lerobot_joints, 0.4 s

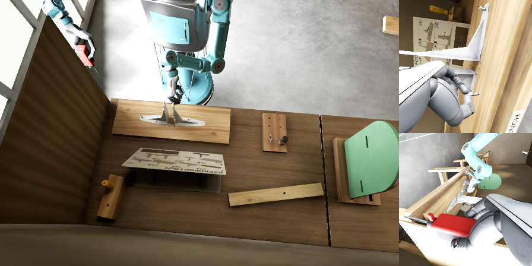R joints 67 92 -51 119 128 -50 -98, 450 -311 262, 68 14 -72, -18 98 1, 36, tips 16 19 125, 21 69 125, 4 70 125. L joints 35 8 -46 116 -28 -113 14, 475 154 90, 7 57 -82, -100 7 -4, 0, tips 18 -36 106, 19 -55 108, 6 -44 66. Torso joints 289. Base. Camera 1032 396 1294, -32 -8 -94, -27 96 1
{"right_j1.pos": 66.9, "right_j2.pos": 92.0, "right_j3.pos": -50.7, "right_j4.pos": 119.4, "right_j5.pos": 127.8, "right_j6.pos": -50.1, "right_j7.pos": -98.2, "right_grip.pos": 37, "right_thumb_x.pos": 15.6, "right_thumb_y.pos": 19.0, "right_thumb_z.pos": 124.6, "right_index_x.pos": 20.6, "right_index_y.pos": 69.5, "right_index_z.pos": 125.0, "right_middle_x.pos": 4.1, "right_middle_y.pos": 70.3, "right_middle_z.pos": 124.8, "left_j1.pos": 35.1, "left_j2.pos": 7.9, "left_j3.pos": -45.8, "left_j4.pos": 116.1, "left_j5.pos": -27.6, "left_j6.pos": -113.5, "left_j7.pos": 13.8, "left_grip.pos": 0, "left_thumb_x.pos": 18.1, "left_thumb_y.pos": -35.9, "left_thumb_z.pos": 106.4, "left_index_x.pos": 18.8, "left_index_y.pos": -54.9, "left_index_z.pos": 108.1, "left_middle_x.pos": 6.5, "left_middle_y.pos": -44.0, "left_middle_z.pos": 65.6, "t1.pos": 289.1, "forward.pos": 0.0, "left.pos": 0.0, "turn_left.pos": 0.0}

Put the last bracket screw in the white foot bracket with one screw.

{"right_j1.pos": 66.9, "right_j2.pos": 92.4, "right_j3.pos": -50.8, "right_j4.pos": 119.2, "right_j5.pos": 128.4, "right_j6.pos": -50.1, "right_j7.pos": -98.9, "right_grip.pos": 22, "right_thumb_x.pos": 17.5, "right_thumb_y.pos": 53.1, "right_thumb_z.pos": 114.6, "right_index_x.pos": 20.5, "right_index_y.pos": 48.3, "right_index_z.pos": 118.2, "right_middle_x.pos": 4.8, "right_middle_y.pos": 59.8, "right_middle_z.pos": 121.6, "left_j1.pos": 35.1, "left_j2.pos": 7.6, "left_j3.pos": -45.9, "left_j4.pos": 116.0, "left_j5.pos": -27.8, "left_j6.pos": -113.6, "left_j7.pos": 13.8, "left_grip.pos": 0, "left_thumb_x.pos": 18.6, "left_thumb_y.pos": -38.1, "left_thumb_z.pos": 105.0, "left_index_x.pos": 18.8, "left_index_y.pos": -51.9, "left_index_z.pos": 106.1, "left_middle_x.pos": 6.5, "left_middle_y.pos": -44.0, "left_middle_z.pos": 65.7, "t1.pos": 289.1, "forward.pos": 2.1, "left.pos": -38.1, "turn_left.pos": 0.1}
